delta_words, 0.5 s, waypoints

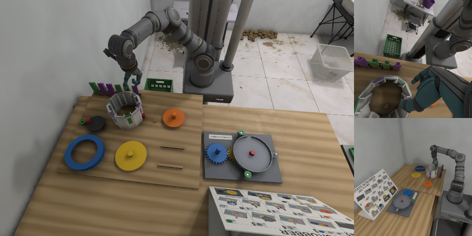R -200 585 528, -38 88 -30, 60 48 64, 28, tips 12 11 104, 13 68 105, 5 36 62. Base. Camera 1621, 0 85 53, 100 0 0

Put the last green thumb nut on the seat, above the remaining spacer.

R right 2 down 4 near 17 tipnear 13 cw 20 tipright 7t500500500i500501500m500500500
